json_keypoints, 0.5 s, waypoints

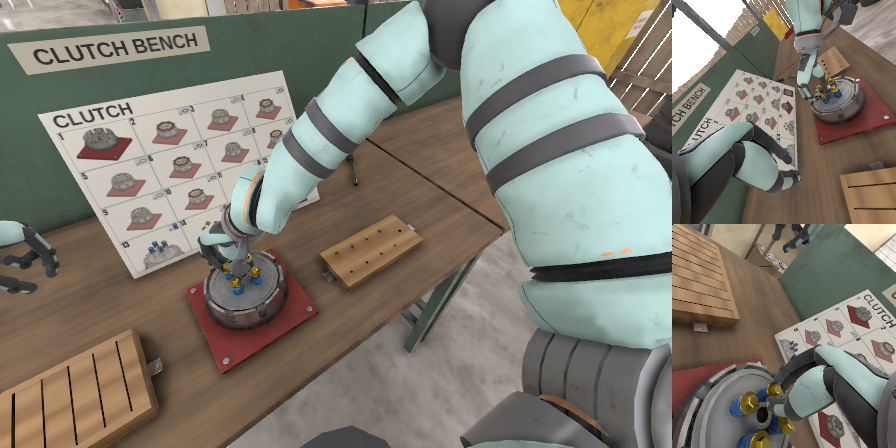R 471 -41 126, 0 -1 -100, 77 64 0, 18, tips 13 24 104, 20 55 105, 5 54 105. L 478 174 221, 0 -1 -100, -61 79 -1, 5, tips 13 -27 105, 13 -52 106, 6 -37 62. Base. Head -29 41. Camera 118 -42 550, 60 -37 -71, -48 -87 5
{"right": {"points": [471.3, -40.1, 245.6, 456.8, -52.9, 125.7, 485.7, -29.0, 125.6], "thumb": [12.9, 24.1, 104.1], "index": [19.6, 54.6, 104.8], "middle": [5.2, 53.9, 105.0]}, "left": {"points": [477.9, 175.3, 341.4, 470.4, 184.1, 221.3, 485.4, 164.7, 221.4], "thumb": [12.8, -27.1, 104.5], "index": [12.8, -51.9, 105.7], "middle": [5.6, -36.5, 62.1]}, "base": [0.0, 0.0, 0.000], "head": [-0.509, 0.708]}

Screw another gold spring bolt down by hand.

{"right": {"points": [470.6, -39.1, 246.4, 474.5, -54.4, 126.3, 467.4, -22.3, 126.5], "thumb": [12.9, 28.1, 104.1], "index": [19.6, 51.6, 104.8], "middle": [5.2, 48.9, 105.0]}, "left": {"points": [477.4, 177.6, 341.2, 469.8, 186.6, 221.1, 485.1, 166.9, 221.3], "thumb": [12.8, -27.5, 104.6], "index": [12.5, -52.4, 105.6], "middle": [5.5, -36.5, 61.9]}, "base": [-0.1, 0.2, 0.000]}
